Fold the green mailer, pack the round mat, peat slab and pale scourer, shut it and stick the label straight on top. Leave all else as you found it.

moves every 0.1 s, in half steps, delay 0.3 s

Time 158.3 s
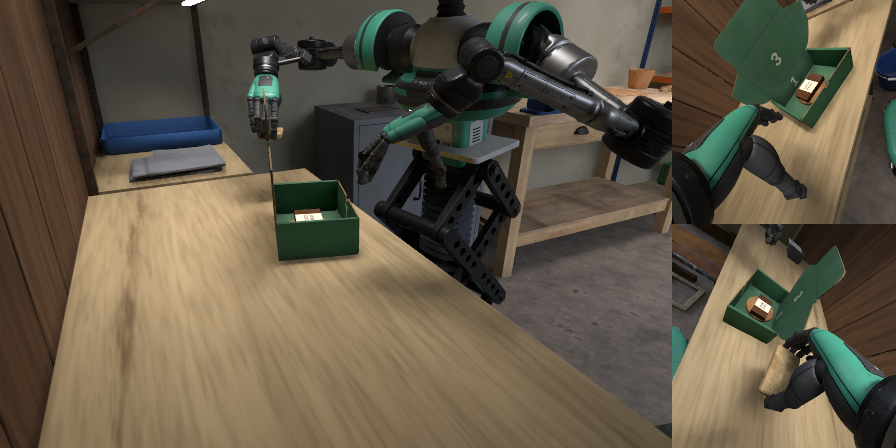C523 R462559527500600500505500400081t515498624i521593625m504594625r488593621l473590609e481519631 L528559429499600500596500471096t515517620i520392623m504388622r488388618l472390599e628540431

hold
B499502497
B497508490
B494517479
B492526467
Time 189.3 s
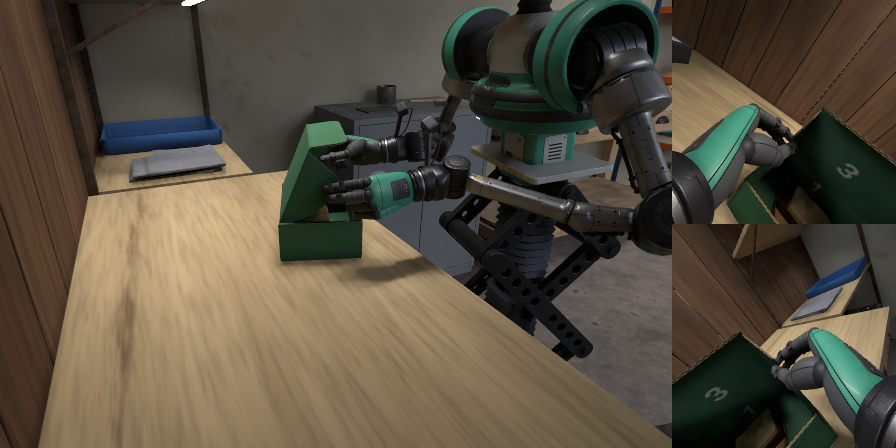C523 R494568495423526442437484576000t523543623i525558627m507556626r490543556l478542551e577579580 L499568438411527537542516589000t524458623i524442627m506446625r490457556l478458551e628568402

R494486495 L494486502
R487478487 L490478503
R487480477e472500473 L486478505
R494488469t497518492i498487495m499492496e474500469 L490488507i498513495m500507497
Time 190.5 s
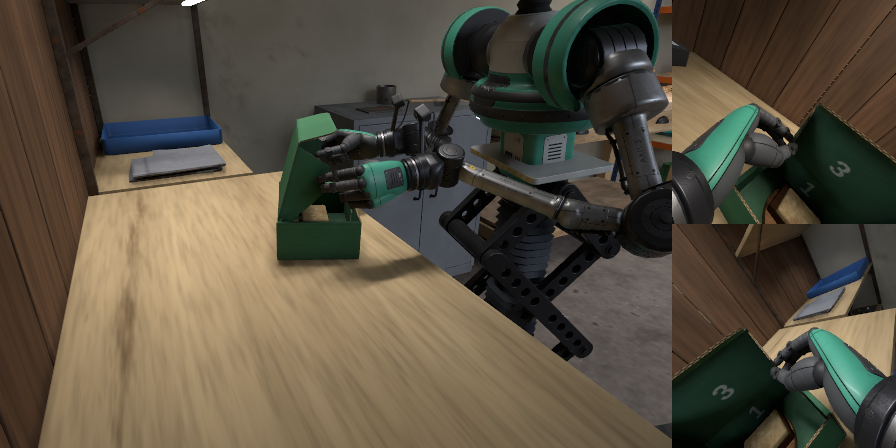C523 R492564490423528443437485577001t523540624i525558627m506553625r490543556l478542551e573580574 L496564438411528536541516590001t524461624i524442627m506448624r490457556l478458551e624569403

R510520487 L506522508
R517526489 L513528507
R520528493t495521491i496486495m500495498 L516530505t494478490i497516494e507500500
R520532500t496522491 L516532498t499491496i497511496m500504498e508498497
R516532505 L515530493t500491496i497512496r500500501
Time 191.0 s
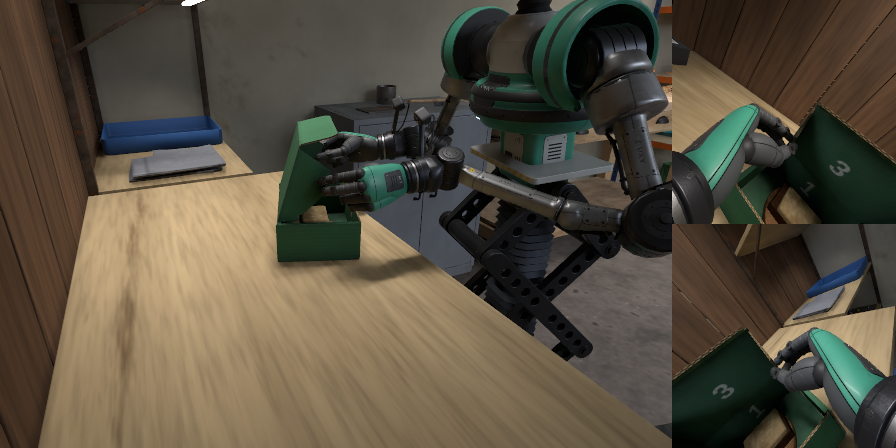C523 R492565490423528443438485577001t523540624i525558627m506553625r490543556l478542551e574580574 L497566439411528536541516590001t523460624i524441627m505448625r490457556l478458551e624570403

R516538508t496518492m499491496 L514528492t500490495i497512495m500504497
R514540509t494516493i497485495m498488494 L512522493t500490495m500503498
R512530509 L510518493t499493497i498510496m500502499
R506514508t498510495 L508514494t500492496l500500501
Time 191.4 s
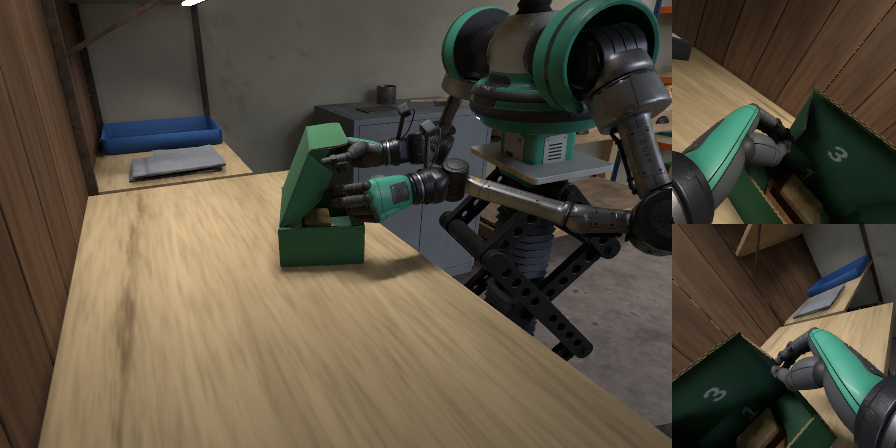C523 R495568490423527442437485576000t524543623i524558627m507556626r490543556l478542551e576580575 L500571439412528537542516589000t517452622i524445626m505452623r490457556l478458551e628569403

Ri498487495 Lt499499500i499507498m501498501r500499498l500499499
Lt498504501i500504499m501496502r500500499l499500500
Lr500501501l500501502
Lr500501503l500502503
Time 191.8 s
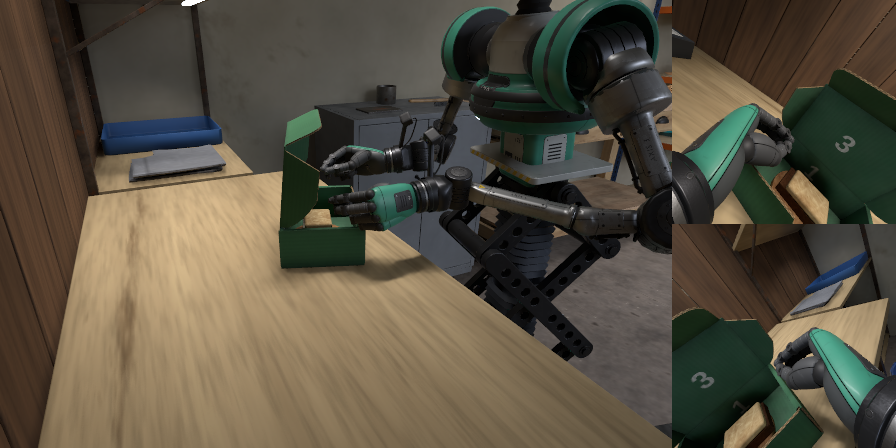C523 R497574491424528441436485575000t518549621i524556626m505545621r490543556l478542551e578580578 L501574438412528537543516589000t517453622i524446626m505453622r490457557l479458551e631568403

Rt499507497i496490496m501500500r500501499l500501499 Li499503499m500498501r500501503l500501503
Rt498499501i497494498m501504503r500501498l500501498 Lr500501502
Rt498495502i499497499m501506503r500500499l500501500 Lr500501502l500500502
R499502498r500499502l501499502 Lr500500501
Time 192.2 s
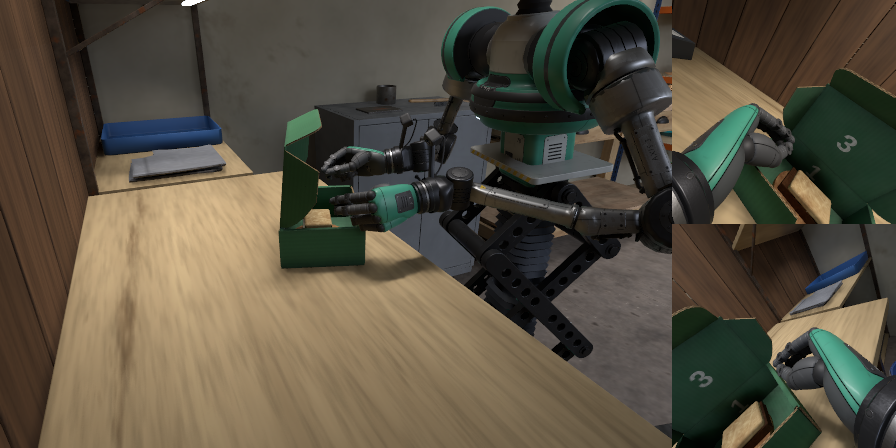C523 R497574491424529441436485575000t517549621i525554626m505545621r490543556l478542551e579580578 L502575438412529537543516589000t517456622i525447626m506451623r490458557l479459552e631568403

Rm500504502r500498504l501498504 Li499503499
R500500500i499496499r500499504
Rm500504502l500499502
Rt498497500r500500501l500500501 Lt499500501i499503499
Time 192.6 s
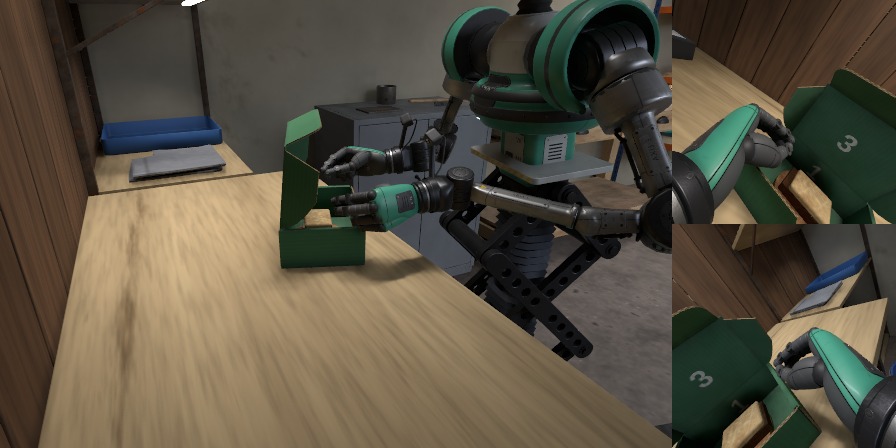C523 R497574491424529441436485575000t517547622i525555626m506547622r490543556l478542550e578580578 L502575437412529537543516589000t517456623i524447626m506450624r491459560l479459554e631568403

Rt498497500r500499501l500500501 L500504500
R500488500t498492501i500501499m500508502r500499502l501500502 L500492500t499504501i500499500m500495501r499501502l499501502
R500474503502498499500t497484502i501509500m500515503r500500503l501498503e483496501 L499478496503502500500t498512501i501491500m500488501r499500503l499500503
R499460516502488493500t498481502i501510500m500512501r500500504l500499503e478484527 L503462470501510494500t499517501i501486501m500484501r499500504l499500503
